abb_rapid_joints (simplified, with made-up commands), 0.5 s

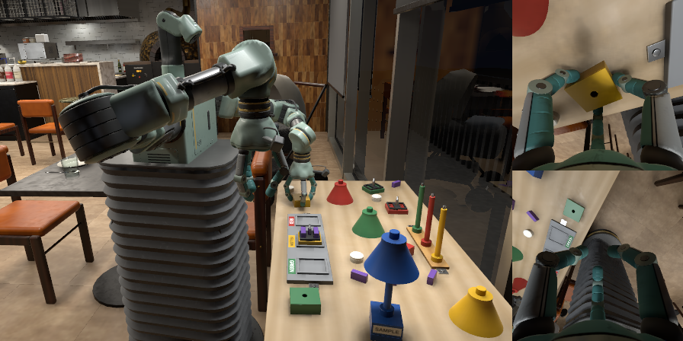R joints 126 74 -103 120 -117 130 -6, 354 -380 288, 0 0 -100, -99 -13 0, 33, tips 0 -25 147, 21 13 147, -21 12 147. L joints 73 48 -93 123 -139 101 -30, 389 206 22, 0 0 -100, 25 -97 0, 58, tips 0 33 147, 34 -19 147, -34 -19 147. Torso joints 335. Base. Camera 503 -1041 559, -21 92 -32, 98 21 -3
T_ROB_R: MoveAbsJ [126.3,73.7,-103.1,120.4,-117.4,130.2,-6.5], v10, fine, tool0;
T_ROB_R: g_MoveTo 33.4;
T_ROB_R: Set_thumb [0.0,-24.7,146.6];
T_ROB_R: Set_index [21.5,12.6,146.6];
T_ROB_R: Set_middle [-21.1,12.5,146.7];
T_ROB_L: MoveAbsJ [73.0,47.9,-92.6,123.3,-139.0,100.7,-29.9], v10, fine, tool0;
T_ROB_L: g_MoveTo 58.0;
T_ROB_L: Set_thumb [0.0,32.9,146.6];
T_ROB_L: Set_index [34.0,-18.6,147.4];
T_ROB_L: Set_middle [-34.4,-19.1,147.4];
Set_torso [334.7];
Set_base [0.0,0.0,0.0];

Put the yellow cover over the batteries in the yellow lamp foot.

T_ROB_R: g_MoveTo 33.3;
T_ROB_R: Set_thumb [0.0,-25.4,146.7];
T_ROB_R: Set_index [21.4,12.5,146.6];
T_ROB_R: Set_middle [-21.0,12.4,146.7];
T_ROB_L: MoveAbsJ [76.2,46.0,-89.5,124.8,-136.7,105.7,-23.5], v60, fine, tool0;
T_ROB_L: g_MoveTo 43.2;
T_ROB_L: Set_thumb [0.0,22.2,142.5];
T_ROB_L: Set_index [14.2,-11.1,141.5];
T_ROB_L: Set_middle [-14.7,-11.3,142.4];
